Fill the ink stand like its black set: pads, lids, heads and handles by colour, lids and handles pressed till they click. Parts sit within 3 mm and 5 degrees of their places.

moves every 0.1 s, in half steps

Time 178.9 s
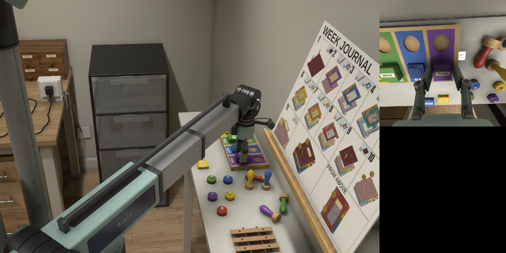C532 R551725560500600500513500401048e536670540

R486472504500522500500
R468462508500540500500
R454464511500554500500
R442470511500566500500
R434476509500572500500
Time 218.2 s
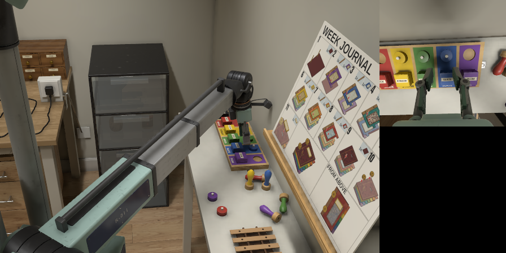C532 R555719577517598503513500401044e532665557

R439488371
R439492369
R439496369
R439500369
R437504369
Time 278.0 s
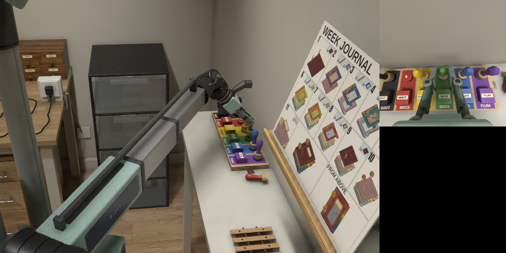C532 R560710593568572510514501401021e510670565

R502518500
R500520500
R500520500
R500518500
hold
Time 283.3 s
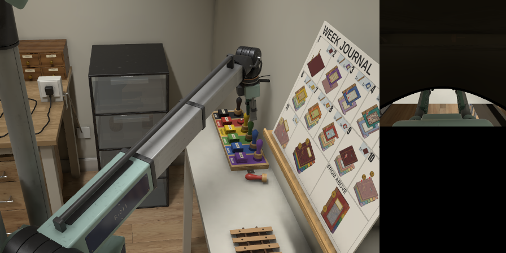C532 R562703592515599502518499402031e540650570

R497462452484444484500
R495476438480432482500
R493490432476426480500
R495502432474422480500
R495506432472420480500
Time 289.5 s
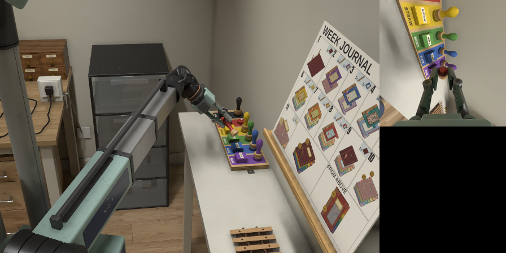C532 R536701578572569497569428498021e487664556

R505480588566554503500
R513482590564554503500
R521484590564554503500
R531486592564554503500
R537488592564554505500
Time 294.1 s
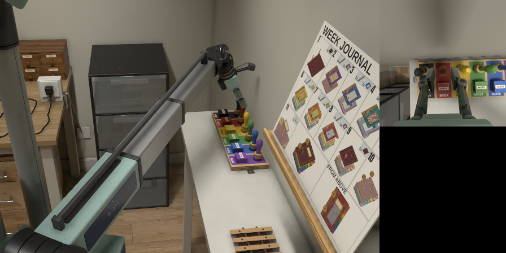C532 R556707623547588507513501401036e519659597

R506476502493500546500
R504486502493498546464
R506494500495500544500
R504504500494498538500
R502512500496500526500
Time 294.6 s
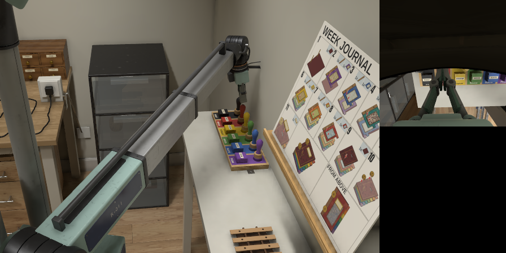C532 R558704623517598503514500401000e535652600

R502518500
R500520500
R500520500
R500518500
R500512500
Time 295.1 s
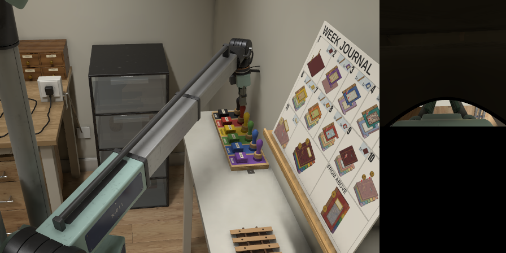C532 R558708623513599502514500401000e538654600

R500508500
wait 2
R502510502
R502514502
R502518502
R502522500
R502524500
hold
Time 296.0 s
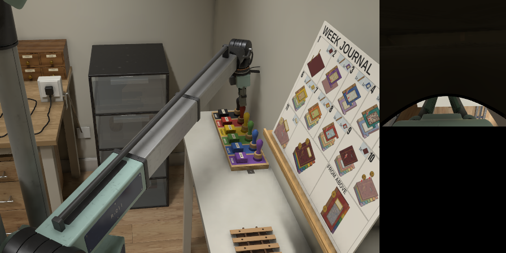C532 R558708623514599503514501401000e538655600

R502524502
R502522502
R500518502
R500512500
R500508500
R500504500
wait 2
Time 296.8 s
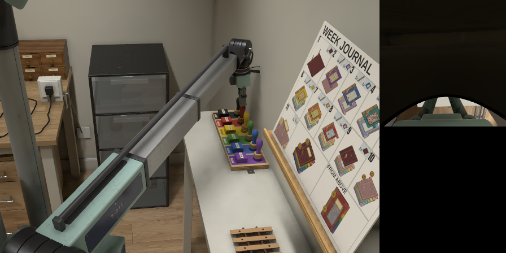C532 R558708623513599502514500401000e538655600

R502488500
R500474500500500500540
R490462498500500500540
R474460494500500500540
R446466491500500504540
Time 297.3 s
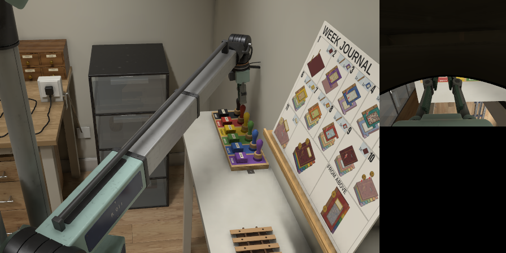C532 R556703623513599502514500401033e537650600

R422470487498500506540
R398474485498500510500
R386478485498500510500
R386484487498500510500
R398486489498500508500
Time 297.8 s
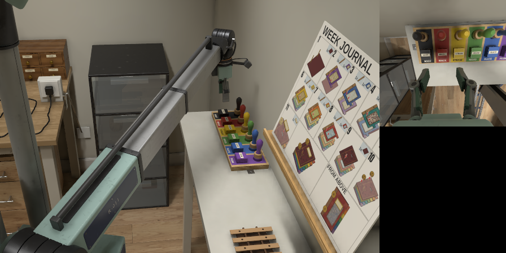C532 R536698620508600501514500401060e523646598

R422490491
R444492493500500504500
hold
R486496498
hold
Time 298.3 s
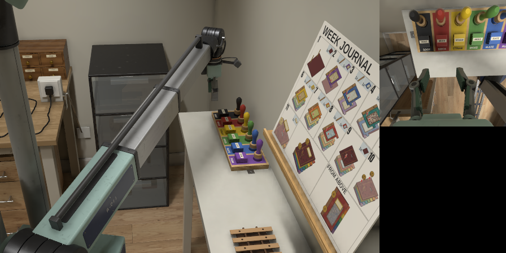C532 R527697619506600501514500401060e515644596

hold
hold
hold
hold
hold
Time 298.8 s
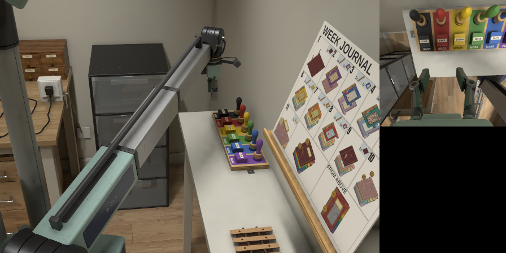C532 R527697619506600501514500401060e514644596

hold
hold
hold
hold
hold
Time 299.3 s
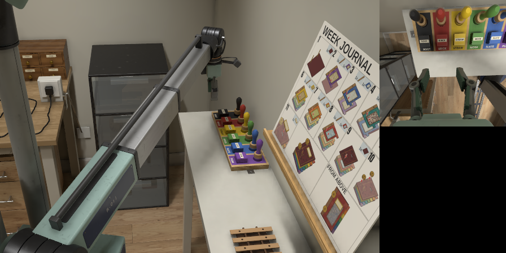C532 R527697619506600501514500401060e514644596

done
